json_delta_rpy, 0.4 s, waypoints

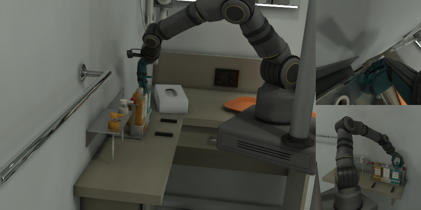R 534 64 141, 0 0 -100, 69 -72 0, 23, tips 8 20 104, 19 55 105, 4 58 105. Base. Camera -360 1397 571, 50 -81 -30, -84 -54 5

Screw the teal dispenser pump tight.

{"arm": {"position": {"x": 0.1, "y": -1.0, "z": -0.5}, "rotation": {"roll": -0.1, "pitch": 0.0, "yaw": -18.1}, "grip": 0.11, "thumb": {"thumb_x": 11.4, "thumb_y": 24.9, "thumb_z": -9.0}, "index": {"index_x": -1.9, "index_y": -13.4, "index_z": -4.1}, "middle": {"middle_x": -1.0, "middle_y": -11.0, "middle_z": -3.9}}, "base": {"forward": 0.0, "left": -0.1, "turn_left": 0.0}}
